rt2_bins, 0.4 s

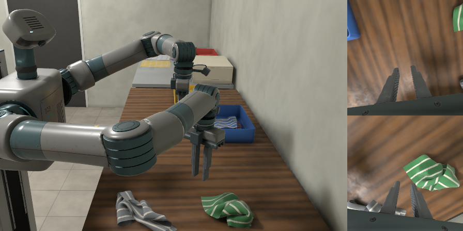R 632 -125 114, 0 0 -100, 80 -60 0, 27. L 566 142 192, 0 0 -100, -2 -100 0, 30. Base. Camera 567 -1032 676, -3 93 -37, 100 4 2

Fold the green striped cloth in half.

0 135 135 106 127 127 183 201 128 128 128 128 128 128 195 128 128 128
